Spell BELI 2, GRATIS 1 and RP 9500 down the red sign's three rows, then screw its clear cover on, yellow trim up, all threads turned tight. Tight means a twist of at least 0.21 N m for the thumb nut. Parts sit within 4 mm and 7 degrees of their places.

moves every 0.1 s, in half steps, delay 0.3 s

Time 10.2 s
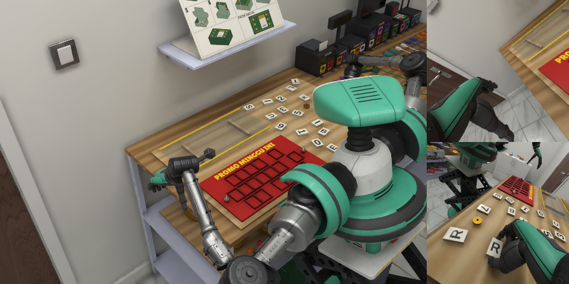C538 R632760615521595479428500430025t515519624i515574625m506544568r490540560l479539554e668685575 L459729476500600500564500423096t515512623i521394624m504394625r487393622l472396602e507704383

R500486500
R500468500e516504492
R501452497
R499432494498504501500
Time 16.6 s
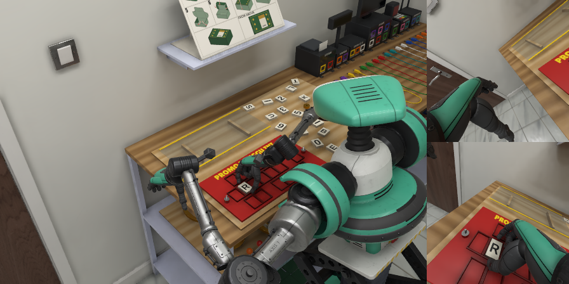C538 R517755510478596480433500574033t515514624i515579625m506544570r490540562l478541556e595717571 L459729476500600500564500423096t515512623i521394624m504394625r487393622l472396602e507704383

R505470515m500500503r500500502
R510464531t500499500i500502500
R519468555503500496500m500500502r500500502l500500502
R528478579
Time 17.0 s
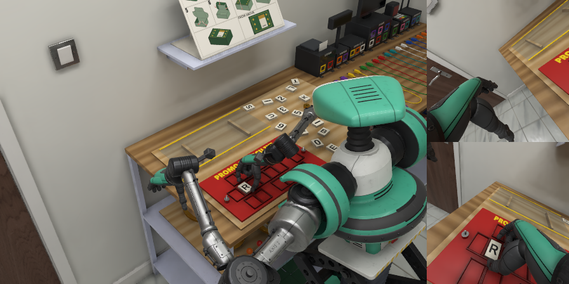C538 R518751512478596480433500574033t515514624i515579625m506543572r490540563l479539557e595714572 L459729475500600500564500423096t515512623i521394624m504394625r487393622l472396602e507704383

R534488601505500496500m500500501e586488542
R537494613505500496500r500500501e596488539
R541498616504500494500e598492531
R541500616504500494500e597498523
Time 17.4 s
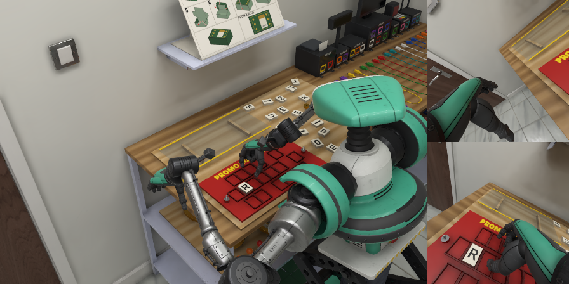C538 R523747528480596483433500574034t515513624i515581625m506543574r490540565l478539559e609712579 L459729476500600500564500423096t515512623i521394624m504394625r487393622l472396602e507704383

R539498616506502495500e594496516
R539498616506502495500e586496509
R539498616505500496500e580496502
R539498616504500494500e574496498
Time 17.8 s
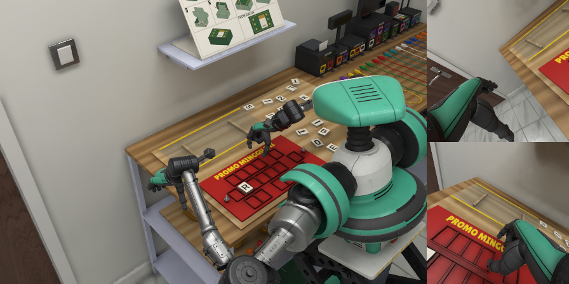C538 R532747553484598486433500574034t515513624i515581625m506543574r490540566l478539559e630711585 L459729476500600500564500423096t515512623i521394624m504394625r487393622l472396602e507704383

R539498616505502496500e564496495
R539498616506502495500e557496493
R539500616506500495500e543496493
R539498616505500496500e539496493
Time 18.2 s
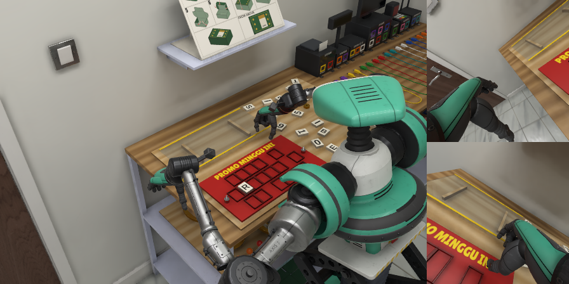C538 R540746578488599489433500574034t515513624i515581625m506543574r490540566l478539559e646710584 L459729476500600500564500423096t515512623i521394624m504394625r487393622l472396602e507704383

R539500616505502496500
R541498616506502495500
R541500616506500495500
R539498616506500495500
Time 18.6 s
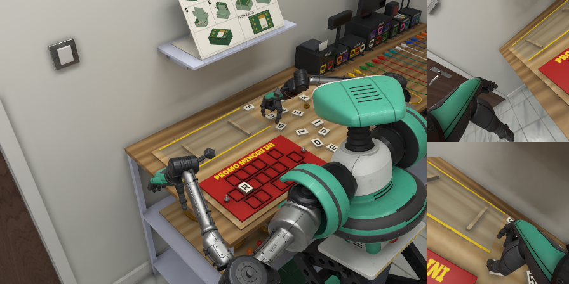C538 R548747604492599493434500575034t515513624i515581625m506543574r490540566l478539559e654709583 L459729476500600500564500423096t515512623i521394624m504394625r487393622l472396602e507704383

R539498616506502495500
R537500613505502496500e488494503
R535506603505500496500e484494503
R530510588505500496500
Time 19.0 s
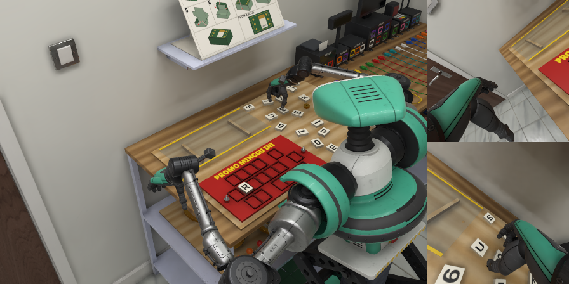C538 R557746629496600496434500575034t515513624i515581625m506543574r490540566l478539559e655710583 L459729476500600500564500423096t515512623i521394624m504394625r487393622l472396602e507704383

R524520566505502496500
R515526546
R508524527504500498500
R503518512
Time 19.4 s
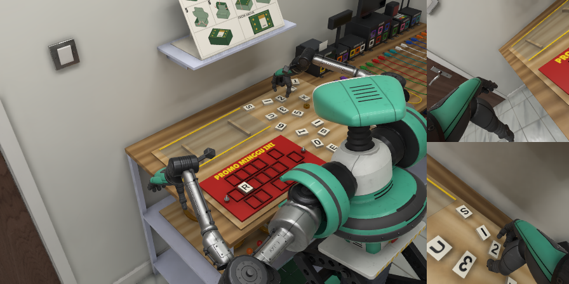C538 R564749648500600498434501575034t515513624i515581625m506543574r490540566l478539559e651709584 L459729476500600500564500423096t515512623i521394624m504394625r487393622l472396602e507704383

R501510502
hold
hold
R500500500
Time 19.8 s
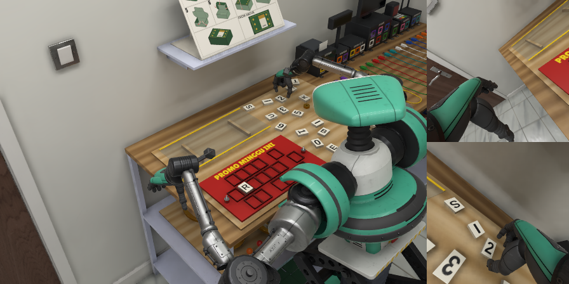C538 R565753652500600500434500575034t515513624i515581625m506543574r490540566l478539559e649711584 L459729476500600500564500423096t515512623i521394624m504394625r487393622l472396602e507704383

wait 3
R497504499
R495510498
R495516498
R497520499501498502500
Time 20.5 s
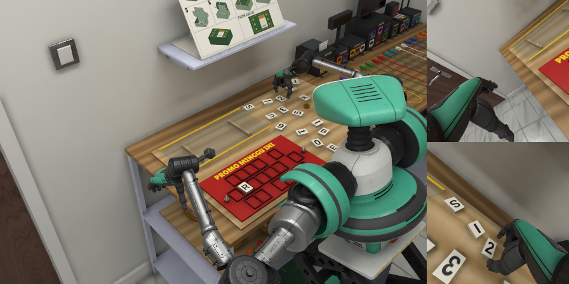C538 R565753652500600500434500575034t515513624i515581625m506543574r490540566l478539559e649711584 L459729476500600500564500423096t515512623i521394624m504394625r487393622l472396602e507704383

R499522498
R500518500t500503500i500497500
R500512500t500505500i500495500
R500506500i500495500
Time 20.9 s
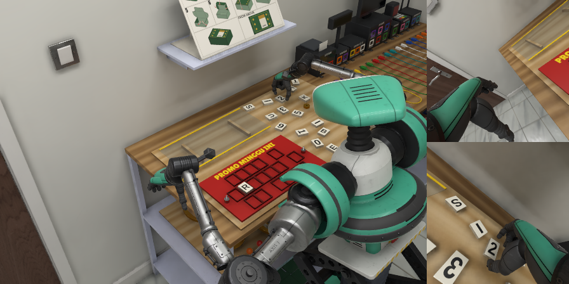C538 R564757652500600500434500575034t515513624i515581625m506543574r490540566l478539559e649712584 L459729476500600500564500423096t515512623i521394624m504394625r487393622l472396602e507704383

Rt500504500i500495500
Rt500504500i500495500
Rt500504500
Rt500500499i500499500
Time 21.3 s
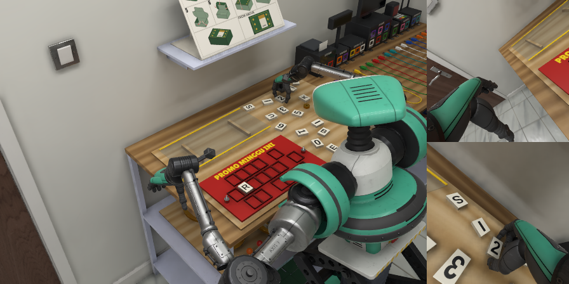C538 R564760652500600500434500575029t515516624i515576625m506543574r490540566l478539559e649713584 L459729476500600500564500423096t515512623i521394624m504394625r487393622l472396602e507704383

Rt500506499i501495499r500500499
R500492500t500511498i501489498m500500497r500500497l501500498
R499480498t501515498i502486497
R498462492m500500497r500500497l501500497
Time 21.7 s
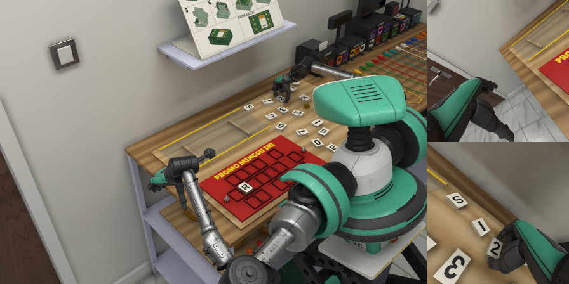C538 R564760652500600500434500575027t515517624i515574626m506543574r490540566l478539559e649713584 L459729476500600500564500423096t515512623i521394624m504394625r487393622l472396602e507704383

R498452481t501515498i501486497m500500497r500500497
R494448454m500500497l501500498
R487454424m500500497r500500497l500500498e527480496
R484472399499502498500m500500497l500500498e532484494
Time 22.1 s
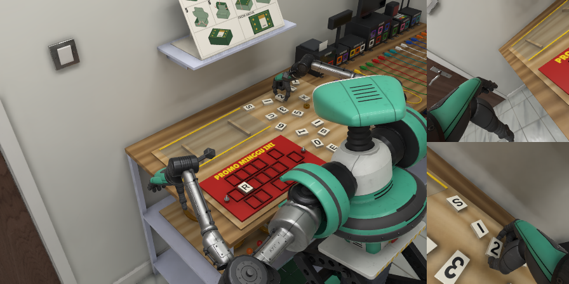C538 R563754651499600500434499575024t515519624i516573625m506543571r490540563l479539557e650711584 L459729476500600500564500423096t515512623i521394624m504394625r487393622l472396602e507704383

R480488381e528492494
R478498373m500500497r500501497l500501498e522498494
R477500371e512498497
R477502371497502499500e500498500
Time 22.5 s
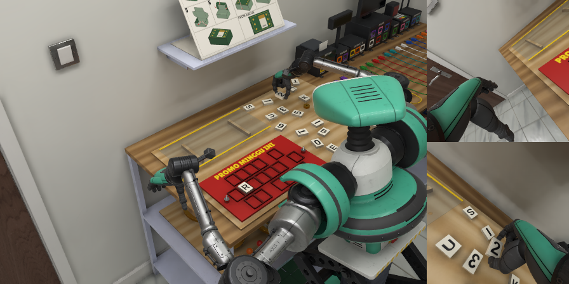C538 R561746633500600501434499575024t515519624i514573625m506544567r490540560l479540554e657708582 L459729476500600500564500423096t515512623i521394624m504394625r487393622l472396602e507704383

R477500371m500501498r500501498l500501498
R477502371
R477502371
R477502371m500501499r499502499
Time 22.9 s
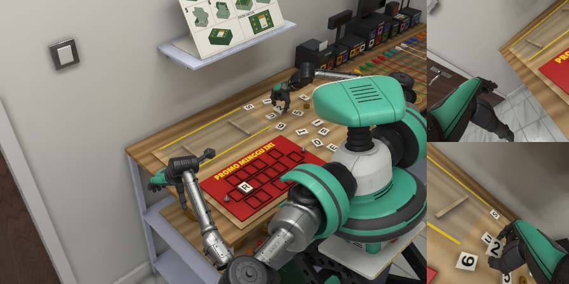C538 R556746606500600501435499576024t515519624i514573625m506544564r490541557l478541553e657708582 L459729476500600500564500423096t515512623i521394624m504394625r487393622l472396602e507704383

R477500374497502499500e442494512
R480502386
R483504402
R488508422
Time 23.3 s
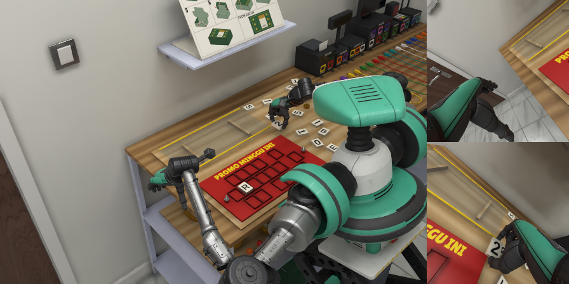C538 R552746579499600500435499576025t515519624i514573625m506545563r490543556l478541551e648708584 L459729476500600500564500423096t515512623i521394624m504394625r487393622l472396602e507704383

R491512438500500500500
R493512461
R495510480
R498508492499500498500
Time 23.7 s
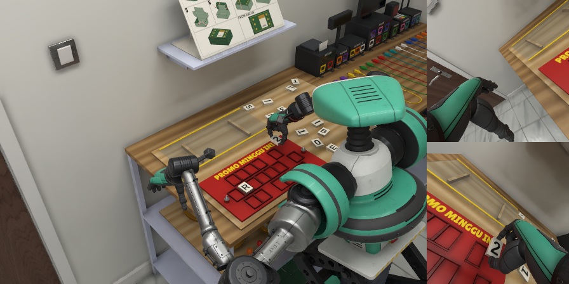C538 R548748559500600500436500577025t515519624i514573625m506545562r490543556l478541551e637709585 L459729476500600500564500423096t515512623i521394624m504394625r487393622l472396602e507704383

hold
hold
hold
hold
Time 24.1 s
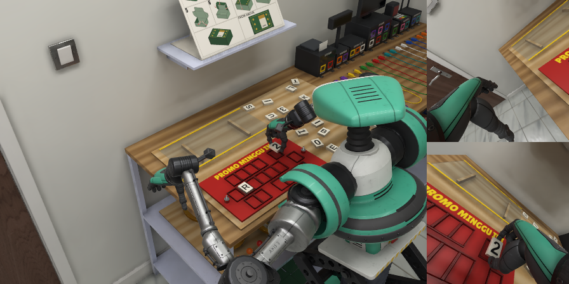C538 R547750555500600500436500577025t515519624i514573625m506545562r490543556l478541551e634710585 L459729476500600500564500423096t515512623i521394624m504394625r487393622l472396602e507704383

R501504502
R499510503500498500500
R498518501
R498522501500498500500
R500520500
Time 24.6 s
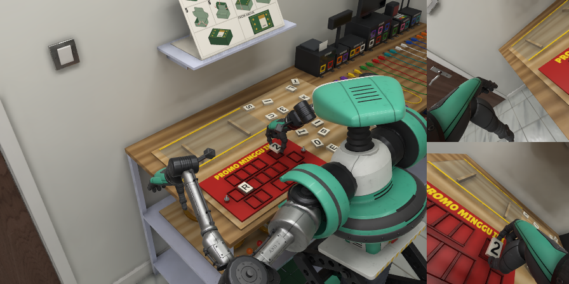C538 R547751555500600500436500577025t515519624i514573625m506545562r490543556l478541551e634710585 L459729476500600500564500423096t515512623i521394624m504394625r487393622l472396602e507704383

R501516502t500511498i502489498
R500512500t500504500i501496500
R500506500t500499500i500501500
Rt500499500
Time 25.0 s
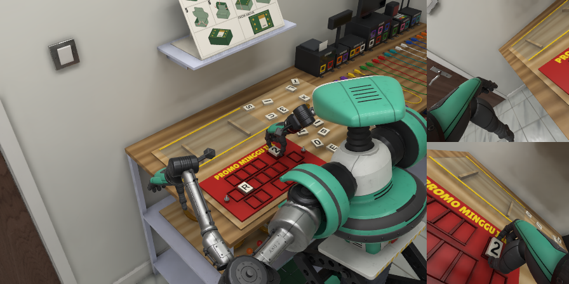C538 R547755555500600500435500576025t515519624i515573625m506545562r490543556l478541551e635712585 L459729476500600500564500423096t515512623i521394624m504394625r487393622l472396602e507704383

Rt500501500
R500498500t500501500i500501500
R500494500t501497500i500504500
Rt500495500i500507500m500499505r500499502l501498502e500490500
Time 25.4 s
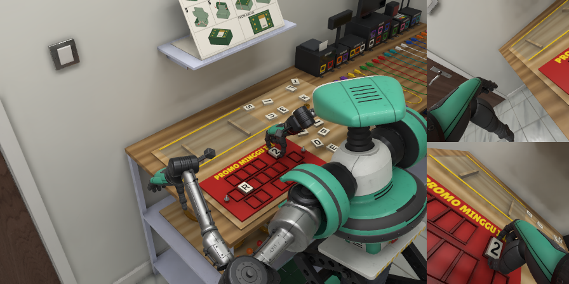C538 R547756555500600500435500576028t515517625i515574625m506545562r490543556l478541551e635712585 L459729475500600500564500423096t515512623i521394624m504394625r487393622l472396602e507704383

Rt500496500m500499506r500498506l501498505
Rt500499500i500503500m500500506r500498504l500499504
Rm500500506r500499507l500499503
Ri500499500m500499505r500499505l500500502
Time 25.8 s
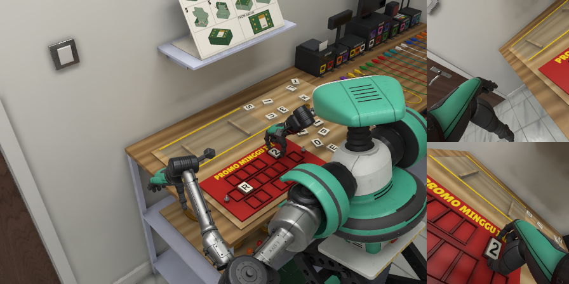C538 R547755555500600500435500576034t515513625i515580625m506544566r490542558l479540553e635711585 L459729476500600500564500423096t515512623i521394624m504394625r487393622l472396602e507704383

Rm500499505r500499505
Rr500500502l501500502
R502490499r500500501
R501482502l501500502
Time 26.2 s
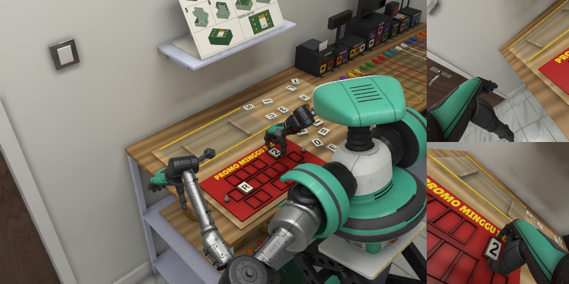C538 R547755555500600500435500576033t515514625i515580625m506544573r490540565l478539557e635711585 L459729476500600500564500423096t515512623i521394624m504394625r487393622l472396602e507704383

R500472515500502500500
R501466530500504500500t500503500i500497500l500500502
R502470556500508500500t500502500i501498500l500500501
R502478581500510500500t500507499i501493500m500500499r500500499l500500499
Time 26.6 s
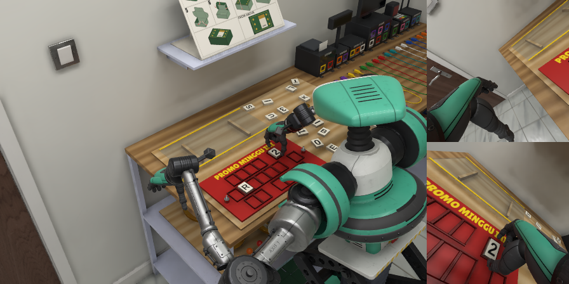C538 R547753556500600500435500576033t515514625i515580625m506544574r490540566l479539558e635711585 L459729476500600500564500423096t515512623i521394624m504394625r487393622l472396602e507704383

R503488600500514500500t500504500i500497500m499500500r500500501l501500500
R501494612501516502500t500505500i500495500m500500499r500500499
R502498618501516502500t500500501i500501500m500500501r500500501l500500501e528496498
R505500619500516500500t500499500i500501500e519494498
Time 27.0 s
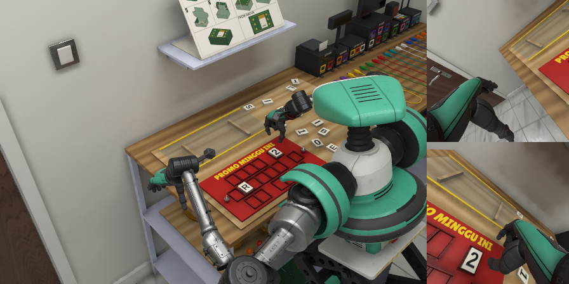C538 R547747573500600500441500581025t515519624i515574625m506544574r490540566l479539559e641708585 L459729476500600500564500423096t515512623i521394624m504394625r487393622l472396602e507704383

R505500619500516500500m500500501e511496499
R502498618501516502500
R502498618503516501500
R502498618503516501500
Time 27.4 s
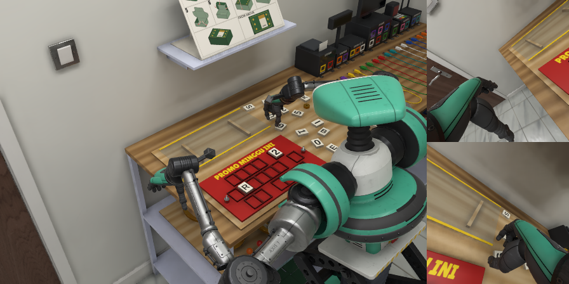C538 R548747595500600499450501587025t515519625i515575625m506544574r490540566l478539560e645708585 L459729476500600500564500423096t515512623i521394624m504394625r487393622l472396602e507704383

R501500616503516501500
R501500615503516501500
R500506604503516501500e463496502
R502512590501514502500
